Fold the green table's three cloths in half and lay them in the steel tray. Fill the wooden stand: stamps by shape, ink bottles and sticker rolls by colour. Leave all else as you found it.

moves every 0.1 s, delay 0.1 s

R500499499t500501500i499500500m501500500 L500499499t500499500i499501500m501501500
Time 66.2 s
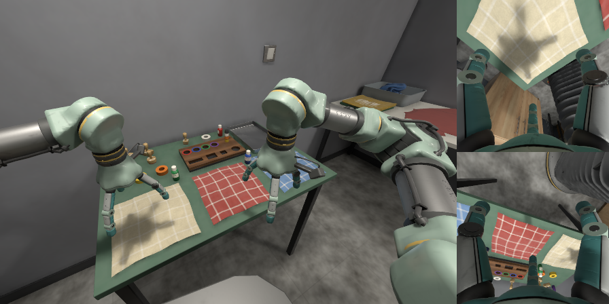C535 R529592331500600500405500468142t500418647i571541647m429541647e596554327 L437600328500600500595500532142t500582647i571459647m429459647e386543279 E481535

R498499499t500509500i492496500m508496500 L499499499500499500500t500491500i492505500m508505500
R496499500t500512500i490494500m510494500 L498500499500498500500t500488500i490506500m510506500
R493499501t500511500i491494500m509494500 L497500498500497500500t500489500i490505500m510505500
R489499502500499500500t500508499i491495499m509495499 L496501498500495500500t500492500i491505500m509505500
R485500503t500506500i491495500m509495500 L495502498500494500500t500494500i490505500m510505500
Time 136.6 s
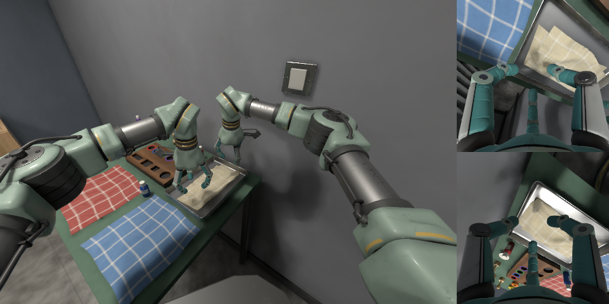C535 R505608393502598519439516422054t500465647i531518646m470517647e559553339 L472608354499600500462499592054t500535647i530483646m470482647e425553302 E481535

R499498498
hold
hold
hold
L498499499499500499500t500504500i503498500m497498500
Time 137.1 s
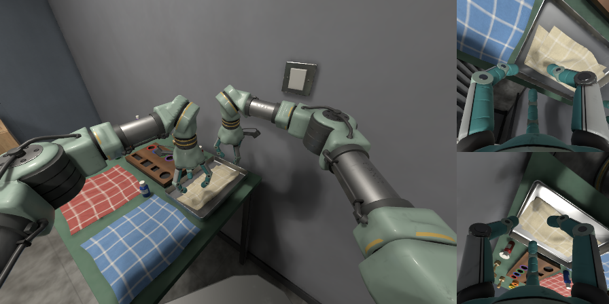C535 R504607393502598519439516422054t500465647i531518646m470517647e559553338 L472607354499600500462500592054t500535647i530483646m470482647e425552302 E481535

L496500500498500499500t500512500i511494500m489494500
L493503502496500498500t500520500i517490500m482490500
L491505502494500497500t500518500i517490500m483490500
L489507503492500496500
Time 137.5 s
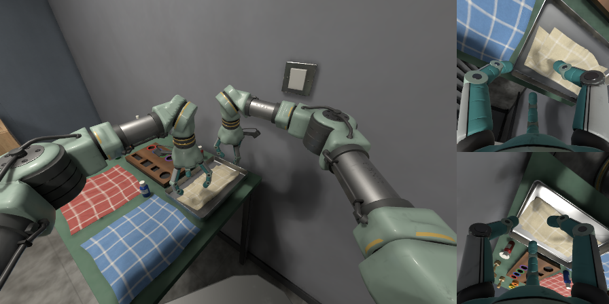C535 R504607393502598519439516422054t500465647i531518646m470517647e559553338 L470608355501600496462504592089t500553647i545474647m455474647e426553302 E481535

L488509504491500496500m495497499
L488511505490500496500
L489513504490500496500
L490514504490500496500
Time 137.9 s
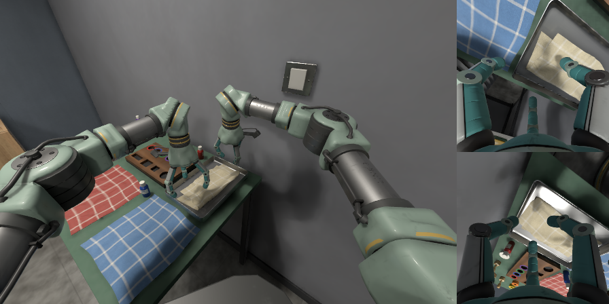C535 R504607393502598519439516422054t500465647i531518646m470517647e559553338 L467612357506599485462516591099t500557647i550471646m450471647e430555303 E481535

L491515503490500496500
L492516503491500496500
L493515501492500496500
L496515499
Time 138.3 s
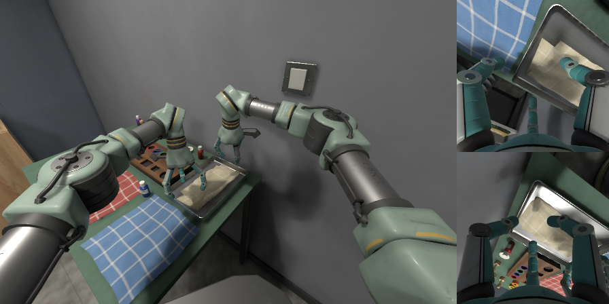C535 R505607393502598519439516422054t500465647i531518646m470517647e559553338 L464618359511596473463529588099t500557647i550471646m450471646e443559305 E481535

L497515497
L497511496
hold
L498501495
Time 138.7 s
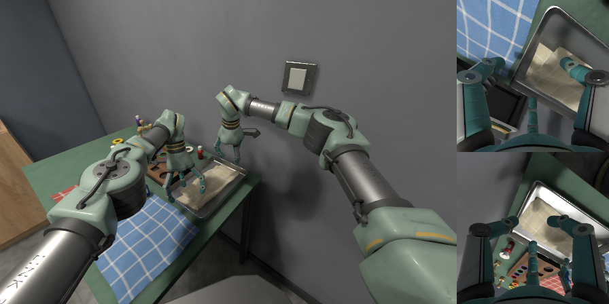C535 R504607393502598519439516422054t500465647i531518646m470517647e559553338 L463622359512595472463531588099t500557647i550471646m450471646e451563305 E481535

hold
hold
hold
hold
hold
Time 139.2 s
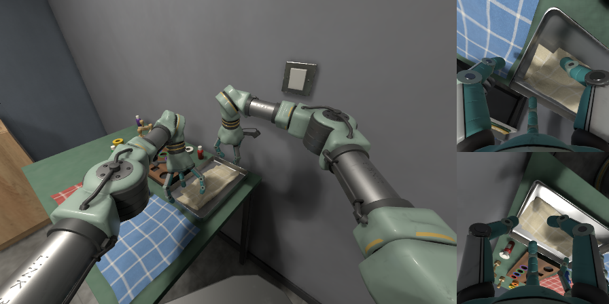C535 R504607393502598519439516422054t500465647i531518646m470517647e559553338 L463622359511595472463530588099t500557647i550471646m450471646e452563305 E481535

L498501495501500499500e479500500
L498503494503500498500
L497505493505499497500
L497506492507499496500
